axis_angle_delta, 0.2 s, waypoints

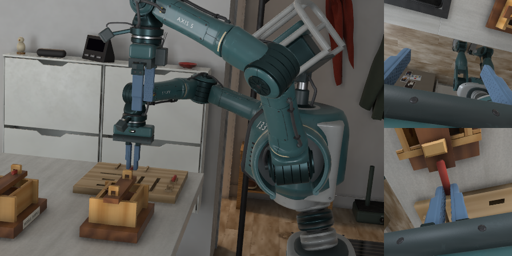R 483 -107 1041, 0 0 -100, 100 0 0, 10. L 378 335 1313, 0 0 -100, 0 -100 0, 110. Base. Camera 125 1651 1545, 11 -97 -21, -99 -12 7

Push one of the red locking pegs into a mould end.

right position: -0.1 0.8 -0.3; rotation: 0.90 -0.27 -0.34 1.5; gripper: 0.0
base: 0.0 0.0 0.0
